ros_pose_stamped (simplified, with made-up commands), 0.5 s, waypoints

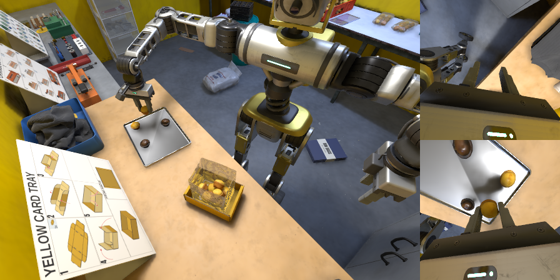R 337 -452 95, 0 0 -100, 41 -91 0, 36. L 287 341 212, 0 0 -100, 99 16 0, 44. Base. Camera 669 180 689, -47 -40 -79, -60 80 -4
right_pose: {position: {x: 0.3375, y: -0.4517, z: 0.0948}, orientation: {x: 0.978, y: 0.208, z: 0.002, w: 0.001}}
right_gripper: {position: 0.0361}
left_pose: {position: {x: 0.2868, y: 0.3414, z: 0.2118}, orientation: {x: -0.648, y: -0.762, z: 0.001, w: 0.001}}
left_gripper: {position: 0.0442}
base: {forward: 0.0000, left: 0.0000, turn_left: 0.000}

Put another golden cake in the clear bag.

right_pose: {position: {x: 0.3378, y: -0.4498, z: 0.0996}, orientation: {x: 0.978, y: 0.207, z: -0.001, w: 0.000}}
right_gripper: {position: 0.0360}
left_pose: {position: {x: 0.2869, y: 0.3413, z: 0.2118}, orientation: {x: -0.648, y: -0.762, z: 0.001, w: 0.001}}
